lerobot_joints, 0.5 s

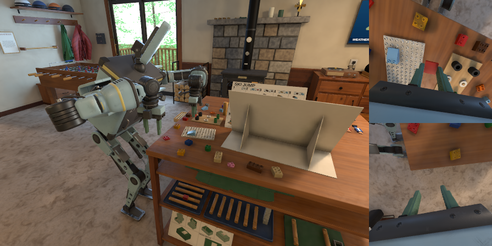R joints 139 66 -88 127 -74 99 -35, 400 -289 147, 0 1 -100, 99 13 0, 50. L joints 129 32 -89 114 97 -92 90, 446 105 88, -1 1 -100, -15 99 1, 31. Torso joints 318. Base. Camera 837 -909 540, -37 82 -43, 91 41 0
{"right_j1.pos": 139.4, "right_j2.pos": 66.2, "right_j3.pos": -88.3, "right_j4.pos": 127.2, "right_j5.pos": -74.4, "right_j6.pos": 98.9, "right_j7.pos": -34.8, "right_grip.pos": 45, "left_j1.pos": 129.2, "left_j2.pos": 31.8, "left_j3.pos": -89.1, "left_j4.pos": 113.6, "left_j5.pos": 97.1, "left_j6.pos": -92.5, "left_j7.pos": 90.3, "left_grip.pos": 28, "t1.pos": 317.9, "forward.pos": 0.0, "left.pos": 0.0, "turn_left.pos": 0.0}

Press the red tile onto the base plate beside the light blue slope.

{"right_j1.pos": 139.2, "right_j2.pos": 66.2, "right_j3.pos": -88.3, "right_j4.pos": 127.3, "right_j5.pos": -74.5, "right_j6.pos": 98.7, "right_j7.pos": -34.8, "right_grip.pos": 45, "left_j1.pos": 128.0, "left_j2.pos": 12.7, "left_j3.pos": -90.0, "left_j4.pos": 102.8, "left_j5.pos": 95.6, "left_j6.pos": -90.6, "left_j7.pos": 99.9, "left_grip.pos": 0, "t1.pos": 319.1, "forward.pos": 0.1, "left.pos": 0.1, "turn_left.pos": 0.0}
